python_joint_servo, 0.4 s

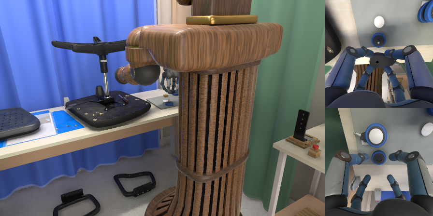R joints 62 87 -91 86 87 -88 -13, 727 -489 111, 1 0 -100, 80 60 1, 85, tips 0 -53 179, 53 0 179, 0 52 179, -52 0 179. L joints -10 74 -73 85 -108 105 34, 539 -283 135, 0 0 -100, 55 -83 0, 50, tips 0 36 176, 34 0 176, 0 -34 176, -34 -1 175. Torso joints 208. Base. Camera -733 774 648, 74 -56 -37, -61 -79 -2
right.servo_j([1.082, 1.516, -1.592, 1.499, 1.512, -1.537, -0.229])
right.gripper.move(0.085)
right.move_thumb(0.000, -0.053, 0.179)
right.move_index(0.053, 0.000, 0.179)
right.move_middle(0.000, 0.052, 0.179)
right.move_ring(-0.052, 0.000, 0.179)
left.servo_j([-0.181, 1.295, -1.272, 1.488, -1.890, 1.830, 0.600])
left.gripper.move(0.050)
left.move_thumb(0.000, 0.036, 0.176)
left.move_index(0.034, 0.000, 0.176)
left.move_middle(0.000, -0.034, 0.176)
left.move_ring(-0.034, -0.001, 0.175)
torso.move(0.208)
base.move(0.000, 0.000, 0.000)

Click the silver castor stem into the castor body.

right.servo_j([1.083, 1.517, -1.591, 1.500, 1.512, -1.537, -0.228])
right.move_middle(0.000, 0.053, 0.179)
right.move_ring(-0.053, 0.000, 0.179)
left.servo_j([-0.189, 1.322, -1.342, 1.388, -1.869, 1.737, 0.538])
left.gripper.move(0.035)
left.move_thumb(-0.002, 0.023, 0.170)
left.move_index(0.019, -0.006, 0.169)
left.move_middle(0.001, -0.016, 0.168)
left.move_ring(-0.010, 0.003, 0.163)
